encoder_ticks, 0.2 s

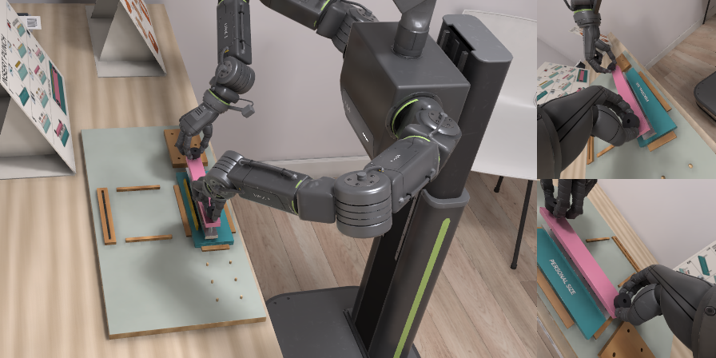R joints 108 43 -125 127 47 -54 85, 463 -104 104, -1 0 -100, 95 31 -1, 20, tips 11 23 104, 20 55 106, 5 55 105, -9 35 47, -18 35 42. L joints 102 46 -117 107 117 -39 -42, 465 102 104, 1 2 -100, -8 100 2, 19, tips 14 -23 104, 20 -56 105, 5 -54 104, -8 -34 48, -18 -34 43. Torso joints 688. Base. Camera 827 1305 1208, -29 -73 -62, -96 26 14
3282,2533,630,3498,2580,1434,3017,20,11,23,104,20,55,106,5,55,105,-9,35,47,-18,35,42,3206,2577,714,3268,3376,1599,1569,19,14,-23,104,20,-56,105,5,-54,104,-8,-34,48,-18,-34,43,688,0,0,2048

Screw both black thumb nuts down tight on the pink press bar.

3256,2406,669,3474,2649,1152,3402,5,17,41,99,18,43,102,6,49,103,-9,36,47,-18,34,43,3118,2498,823,3102,3532,1312,1114,4,17,-46,96,18,-41,100,5,-44,100,-9,-34,48,-18,-34,43,688,0,0,2048
